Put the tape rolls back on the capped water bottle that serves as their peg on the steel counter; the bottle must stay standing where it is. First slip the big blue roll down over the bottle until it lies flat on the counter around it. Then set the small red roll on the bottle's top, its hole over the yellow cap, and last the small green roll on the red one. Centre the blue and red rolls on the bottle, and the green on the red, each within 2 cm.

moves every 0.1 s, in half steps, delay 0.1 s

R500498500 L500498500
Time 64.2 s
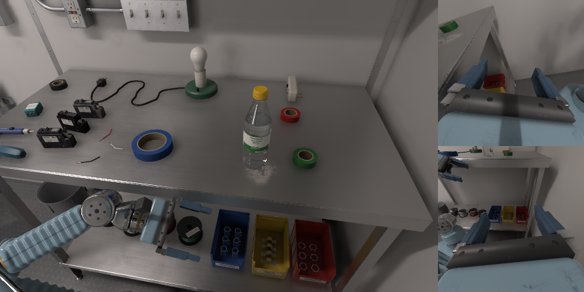C540 R540633231513521597598483491094e454635183 L489634328595529487475541412094e367648306

L499496494500500498500
L497492483499500496500
L499482471498500489500
L500470464497500479500
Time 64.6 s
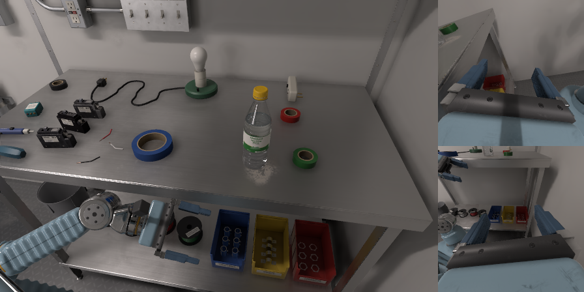C540 R540633231513521597598483491094e454635183 L488633326595527487476541412094e366649305

L504460466499502471500
L508450475498502465500
L511450484496502465500
L510456488495502469500
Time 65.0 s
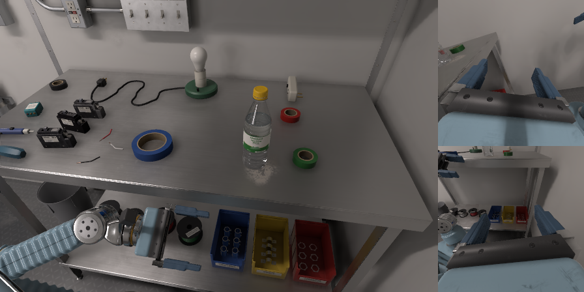C540 R540633231513521597598483491094e454635183 L490624319599505486485544412094e362653307

L507466493498502477500
L505476495499500484500
L503486496
hold
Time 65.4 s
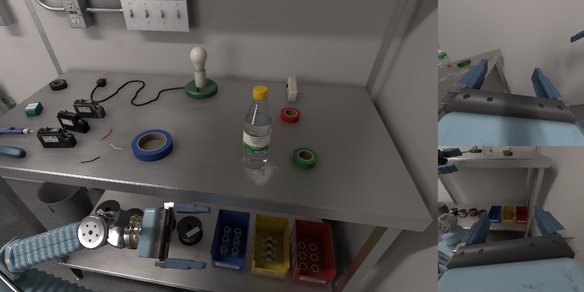C540 R540633231513521597598483491094e454635183 L491618318598490485491544411094e361656317

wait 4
L502496500
hold
hold
hold
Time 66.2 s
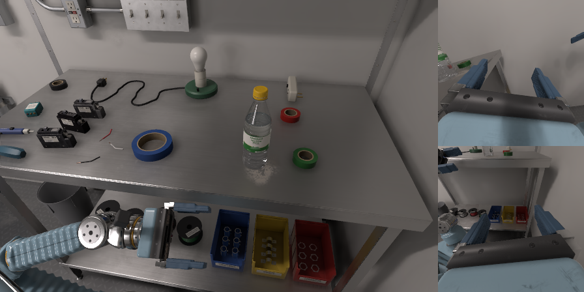C540 R540633231513521597598483491094e454635183 L491618317598490485491544411094e361656317

R500494500 L500494500
R500482500e500484500 L500482500e500488510
R502468500e500468500 L500468500e500472510
R502456500e500458500 L500456502e500458502
R500446500e502456500 L500446500e503452494
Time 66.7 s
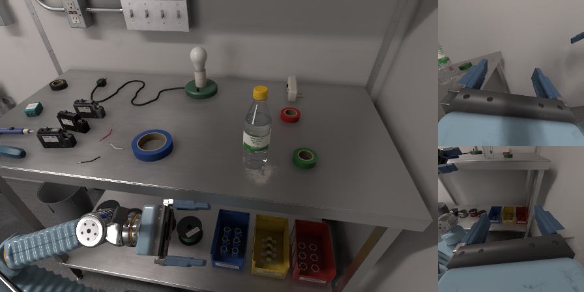C540 R540629231513521597598483491094e454632183 L491614318598490485491544411094e362653318

R500446500e502456500 L502446500e503452496
R500456500e500458500 L502454500e500456500
R500456500e500458500 L500456500500500498500e500458502
R500456500e500458500 L500458500e500460502
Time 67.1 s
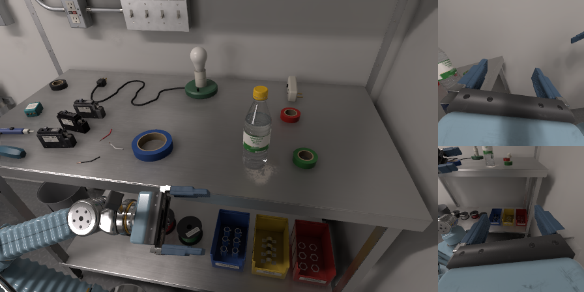C540 R540619231513521597598483491094e455623183 L491603318598490485491544411094e362643317

R500458502e500458500 L500458500e500458500
R502458502e500458500 L500456500e500458500
R500456500e500458500 L500458500e500458500
R500460500e500458500 L502460500e500460502
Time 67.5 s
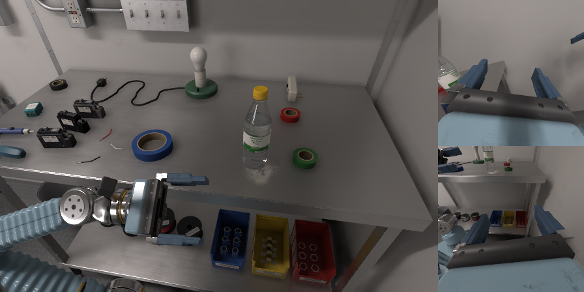C540 R540610232513521597598483491094e454613183 L491594318598489485491545411094e362634317

R500468500e498460500 L500468500e497464506
R502482500e498474500 L500482500e497478506
Le500492502
hold
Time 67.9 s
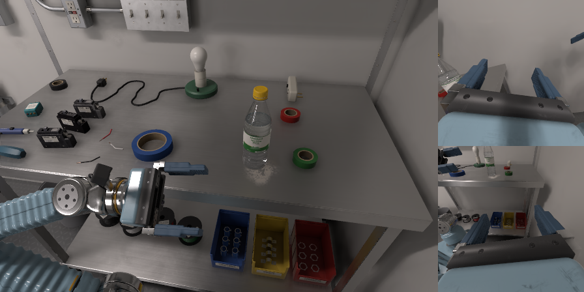C540 R540603232513521597598483491094e454605183 L491588318598489485491545411094e361627318

R500496500
hold
hold
L502494502
L503486509501496496500
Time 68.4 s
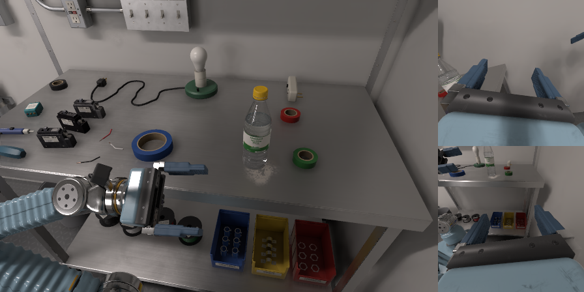C540 R540603232513521597598483491094e454605183 L491588318598489485491545411094e361627318

L503470521504492490500e505492493
L504452535504484487500e509486485
L504436549507476481500e511480482
L501424565510468477500e515476480
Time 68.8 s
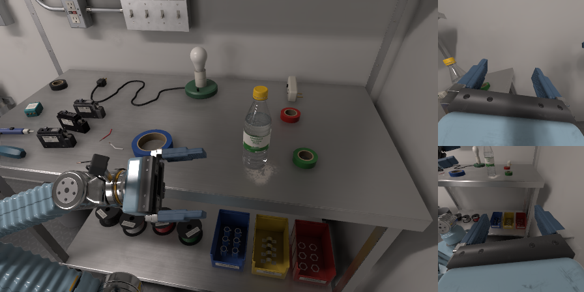C540 R540603232513521597598483491094e454606183 L492580323598482493503547412094e362625317

L496416584510458477500e518472477
L489412604510448477500e524466476
L478414618511440482500e528464476
L468424629510432488500e532462477
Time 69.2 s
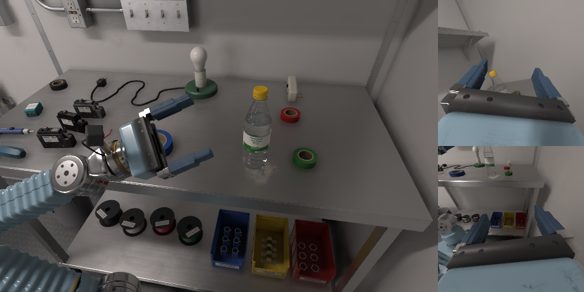C540 R540603232513521597598483491094e454606183 L490563342591466522538551423094e367618312

L456442639505424497500e538460478
L446458641499420508500e542460481
L436484641493420519500e546460481
L429510632485422532500e549460484
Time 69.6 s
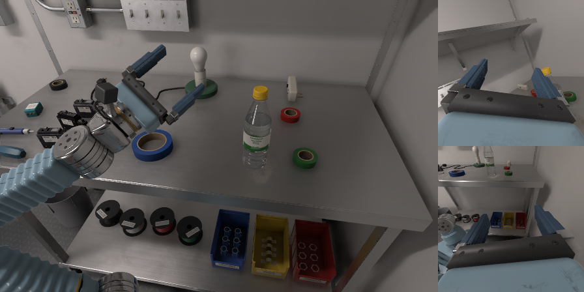C540 R540603232513521597598483491094e454606183 L480552372567466566571554456094e375610307

L424534617475426540500
L427554597467436549500
L433572574458448556500e553464497
L441584551452460559500e555466497
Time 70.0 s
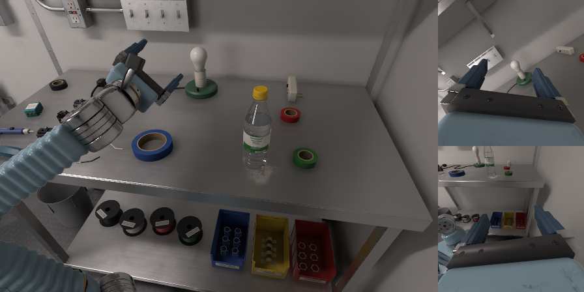C540 R540603232513521597598483491094e454606183 L465561395532498595567571479094e385602305

L449590528447472560500e554470503
L460588510444486557500e549476510
L471582493445498552500e544480514
L481574483446506546500e540482515
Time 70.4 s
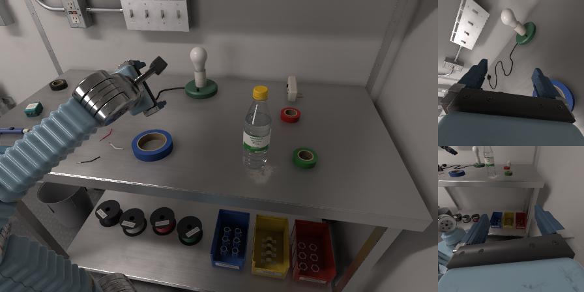C540 R540603232513521597598483491094e454606183 L455580400508543590538582457094e395596305

L488562476449512536500e536486516
L492550472457514529500e530488515
L494538473463516524500e524492512
L498526477471514517500e518494511
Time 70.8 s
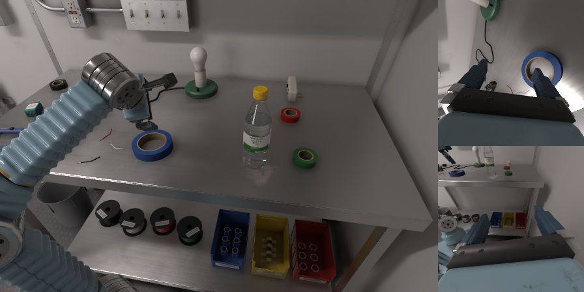C540 R540603232513521597598483491094e454606183 L452593395500572569512569429094e403593308

L499516484478510511500e514496511
L500508490487506506500e509498506
hold
hold
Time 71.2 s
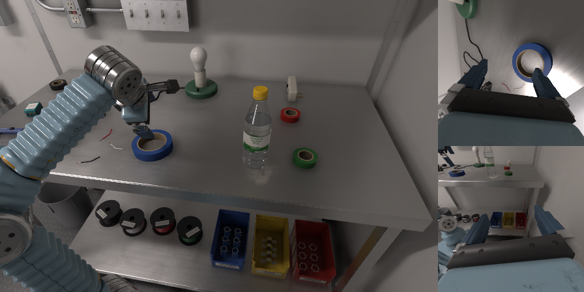C540 R540603232513521597598483491094e454606183 L452596391499581559502559419094e406592310

hold
L497506508
L493516515
L490528523
L490538525
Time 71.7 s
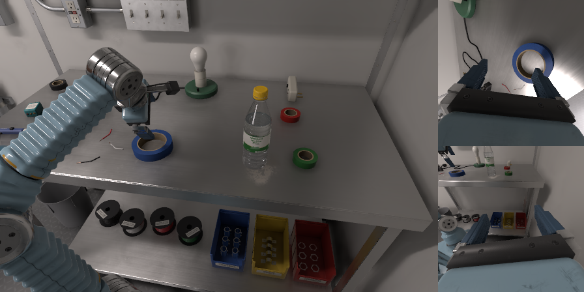C540 R540603232513521597598483491094e454606183 L452598393499581559502559419094e406592310

L493546515
L498546498
L509530469500498500500
L521512447498496500500
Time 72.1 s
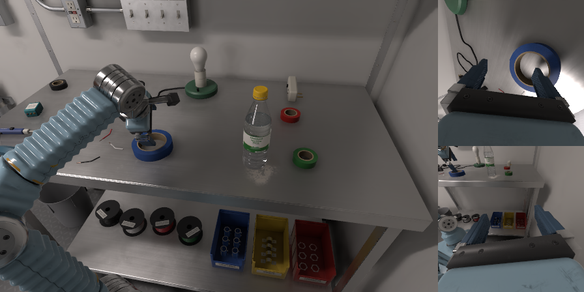C540 R540603232513521597598483491094e454606183 L450608396499581559502559419094e403593307

L527502436500494500500
L528502432500492500500
L528502430498492500500e502500474
L528500430498492500500
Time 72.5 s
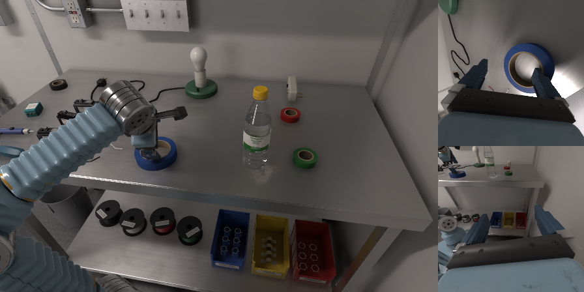C540 R540603232513521597598483491094e454606183 L455609383496581559505559420094e401594302

L525500435500494500500
L524500443500494500500
L516500454
L510498467
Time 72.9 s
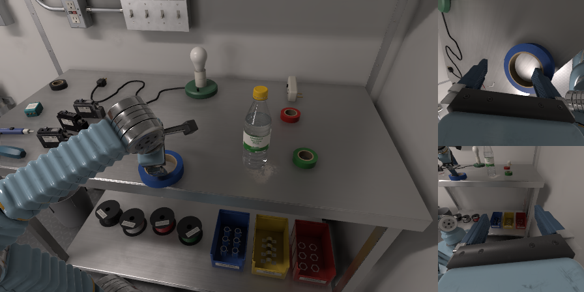C540 R540603231513521597598483491094e454606183 L461609369493581559510559420094e402594298

L503490480502500500500
L502478486506500501500
L502464486514500502500
L503460484522500504500
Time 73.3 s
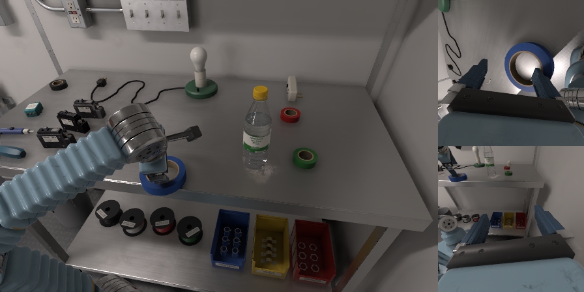C540 R540603232513521597598483491094e454606183 L462607364493580560510561421094e402594297

L503470472530500503500
L505482460534500504500e487514447
L506486454536500504500
L506490454536500504460
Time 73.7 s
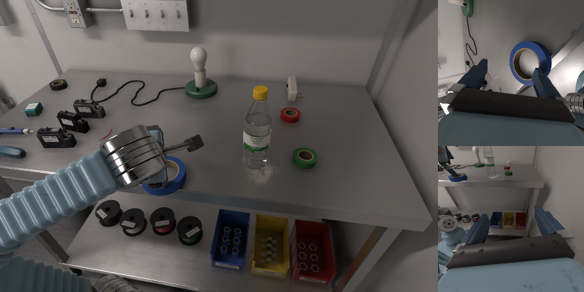C540 R540603232513521597598483491094e454606183 L463601358491565575508576435094e400596290

L503500460536500504460
L504512466536500504460
L502528476536500504500
L501540484534500504500
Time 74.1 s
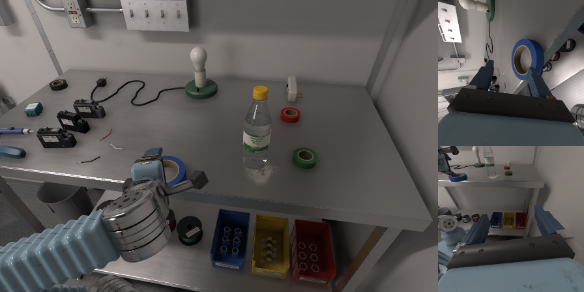C540 R540603231513521597598483491094e454606183 L464602349489542590506591459063e397600278

L500546486534500506500
L502546486534500506500
L502542488530500503500
L500536490526500502500
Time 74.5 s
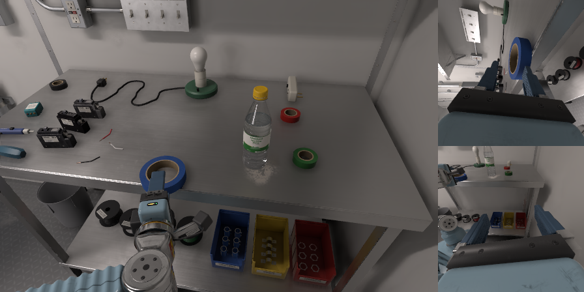C540 R540603231513521597598483491094e454606183 L465611345487516598502599484052e395606268

L499524494518502503500
L501514496510502502500
L500506500504500501500
L500502502
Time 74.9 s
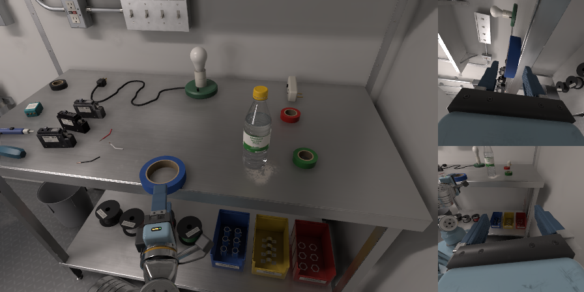C540 R540603231513521597598483491094e454606183 L465617343488500599500600499052e396609262

hold
hold
L499498508
L497498516
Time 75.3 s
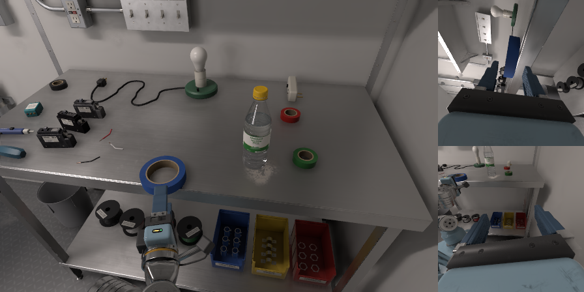C540 R540603231513521597598483491094e454606183 L465618343487500599500600500052e397609262

L496498524
L493498527
L496500526
L497500520
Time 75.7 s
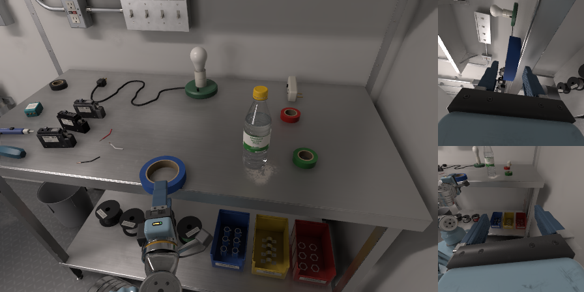C540 R540603231513521597598483491094e454606183 L464618348487500599500600500052e397608263

hold
hold
hold
L500498502500500498460
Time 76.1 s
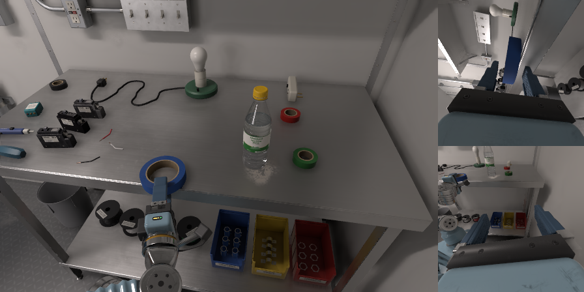C540 R540603231513521597598483491094e454606183 L464618350487500599500600500052e398607264

L500498502500500498460
L500498502500500500460
L500500502500500500467
L500500502
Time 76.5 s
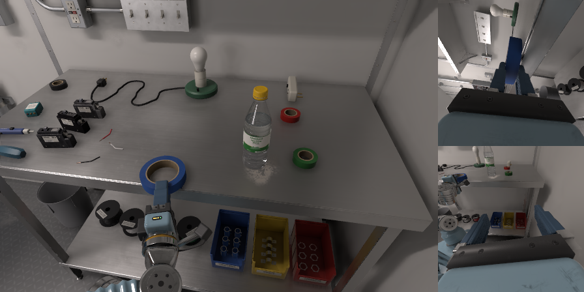C540 R540603231513521597598483491094e454606183 L464618350487500599500600500025e398607264

hold
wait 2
L500488502
L500474502
L501450508500502500500
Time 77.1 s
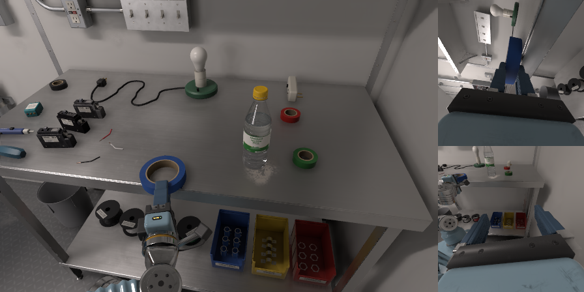C540 R540603231513521597598483491094e454606183 L464617350487500599500600500025e397607264

L503428519502504500500
L509416532502506500500e501488520
L518410539502508500500e508482526
L532406530502512500500
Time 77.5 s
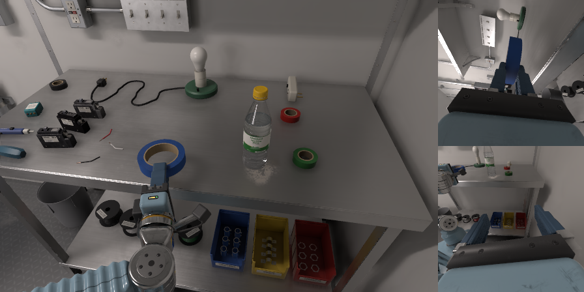C540 R540603231513520597598483491094e454606183 L465603354490501599500600499025e396605268

L544404514502514500500
L553406501502514500500
L556408495502514500500
L558406495502514500500
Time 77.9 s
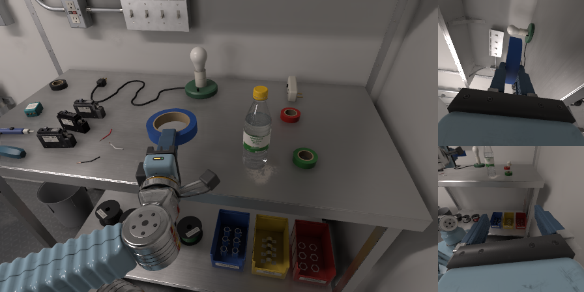C540 R540603231513520597598483491094e454606183 L474584358499501600500600499025e400600275

L560408496502514500500
L567418499502514498500
L577428503502512498500e561474535
L590450509502510500500e572476528
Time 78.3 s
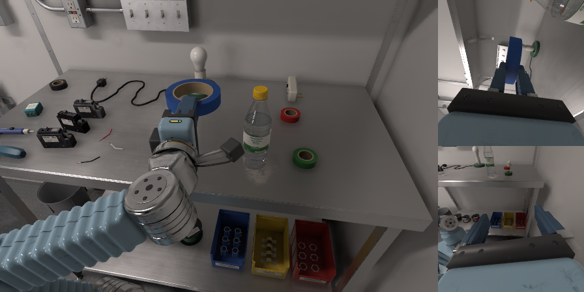C540 R540603231513521597598483491094e454606183 L487565357509501600500600499025e409594285

L599472515502510500500e579480525
L598490518502508500500
L592498519502506500500
L570506516
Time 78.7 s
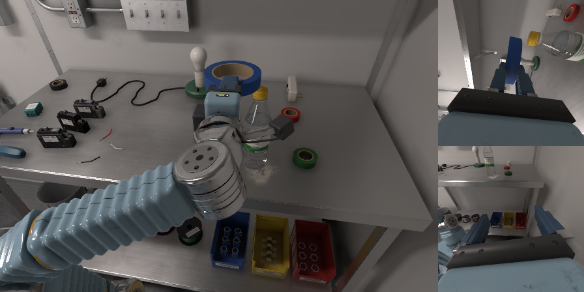C540 R540603231513521597598483490094e454606183 L507558359514501599500600499025e426589290

L547510510502504500500
L526514504
L510514502
L502510500
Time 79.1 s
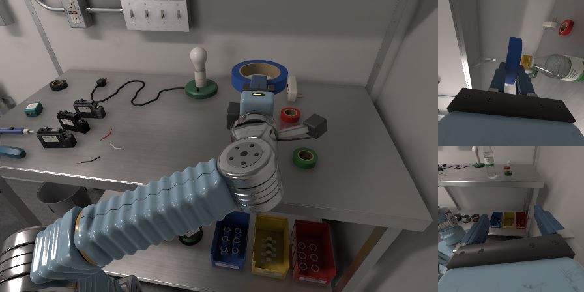C540 R540604231513521597598483491094e454606183 L518560362516500599499600500025e436589290

hold
hold
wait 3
L496496501500500498500
hold
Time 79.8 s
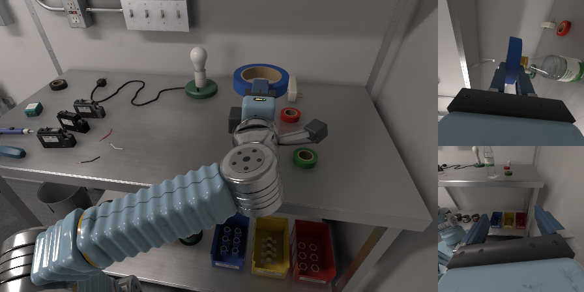C540 R540603231513521597598483491094e454605183 L519562362517500599500600500025e435589290

hold
hold
L500508502
L500520502
L502532502
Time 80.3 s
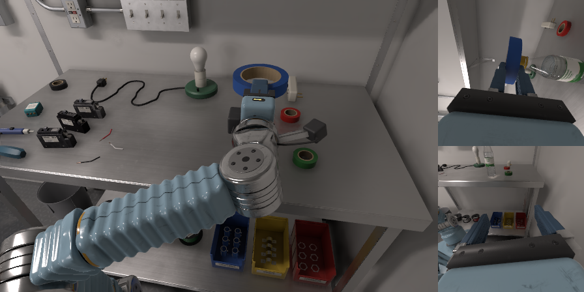C540 R540603231513521597598483491094e454605183 L519562362517500599500600500025e435589290

L502542502
L500552502
L498558500
L498562502
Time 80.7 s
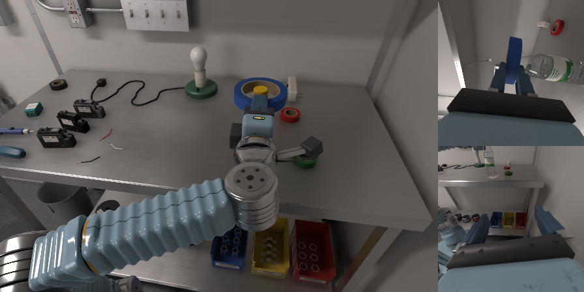C540 R540603231513521597598483491094e454605183 L519572362517500599500600500025e433590288

L498562502
L498562502498500500500
L498562500
L498560500
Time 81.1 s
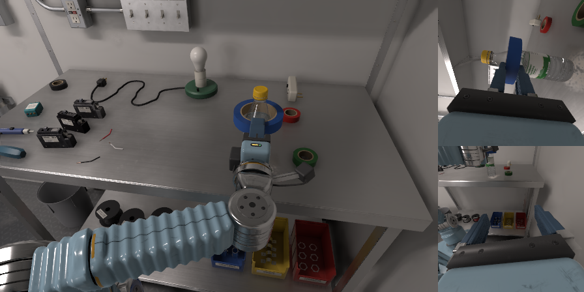C540 R540603231513521597598483491094e454605183 L519586362517500599500600500025e432590285

L498560502
L498556502
L498548500498500500500
L498536500496500501500
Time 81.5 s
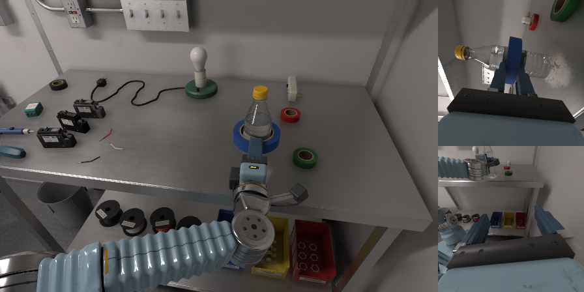C540 R540603231513521597598483491094e454605183 L519599362517500599500600500025e433591282

L498528502494500501500
L498526502494500501500
L498524500494500501500
L498524500494500501500
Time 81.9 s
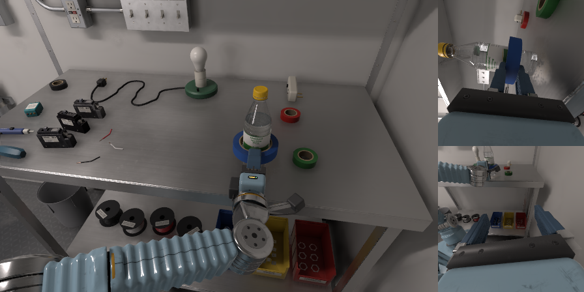C540 R540603231513521597598483491094e454605183 L519606362517503599500600497025e434591281

L498524500493500503500
L500522500494500501500
L500518500494500501510
L498510500496500501509
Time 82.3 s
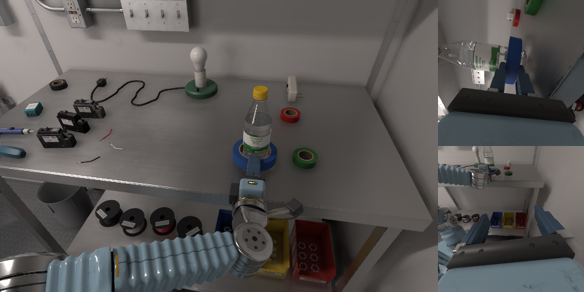C540 R540603231513521597598483491094e454605183 L519612362517509598498600491025e434591282

hold
hold
hold
hold
L496498489
